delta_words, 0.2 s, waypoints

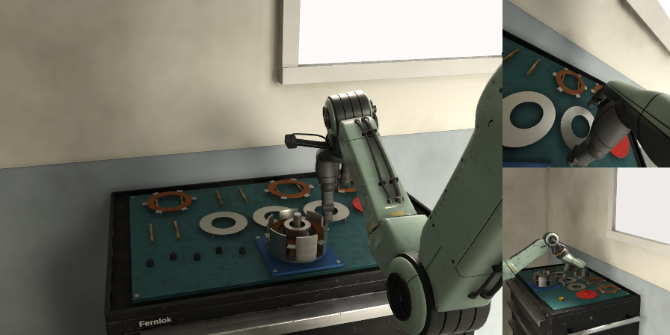R 159 446 924, 0 100 1, 11 -1 99, 70, tips 20 -5 148, 20 116 150, 8 53 89, -13 48 79. Base. Camera 476, 0 37 93, 100 0 0

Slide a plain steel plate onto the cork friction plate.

R down 11 tipaway 0 open 1t500500500i500500500m500500500r500500500 B500500500
